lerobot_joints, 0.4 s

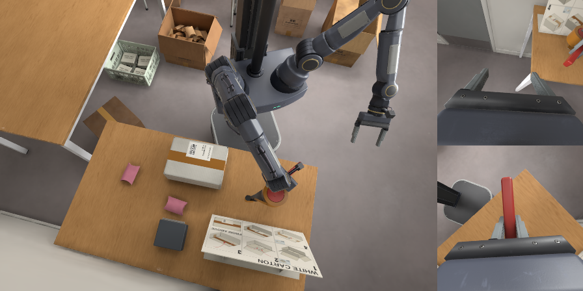R joints -12 60 -3 74 14 58 68, 524 3 97, -22 45 -87, 90 44 0, 22. L joints 72 18 46 118 41 15 81, 478 338 211, 69 -28 -67, -37 -93 0, 94. Torso joints 505. Base. Camera 721 -351 1226, -34 7 -94, 22 98 -1
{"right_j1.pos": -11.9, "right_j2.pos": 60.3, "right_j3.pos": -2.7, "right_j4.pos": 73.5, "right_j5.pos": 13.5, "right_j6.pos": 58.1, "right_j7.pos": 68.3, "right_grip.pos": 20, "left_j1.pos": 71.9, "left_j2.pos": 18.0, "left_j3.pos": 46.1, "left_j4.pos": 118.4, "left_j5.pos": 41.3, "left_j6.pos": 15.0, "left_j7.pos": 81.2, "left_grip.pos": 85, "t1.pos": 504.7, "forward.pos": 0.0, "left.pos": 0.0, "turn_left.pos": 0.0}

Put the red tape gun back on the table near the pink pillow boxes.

{"right_j1.pos": -14.6, "right_j2.pos": 54.2, "right_j3.pos": -3.3, "right_j4.pos": 73.0, "right_j5.pos": 13.1, "right_j6.pos": 64.1, "right_j7.pos": 71.7, "right_grip.pos": 0, "left_j1.pos": 71.8, "left_j2.pos": 18.1, "left_j3.pos": 46.0, "left_j4.pos": 118.4, "left_j5.pos": 41.3, "left_j6.pos": 15.0, "left_j7.pos": 81.2, "left_grip.pos": 85, "t1.pos": 504.8, "forward.pos": 0.1, "left.pos": -0.1, "turn_left.pos": 0.0}
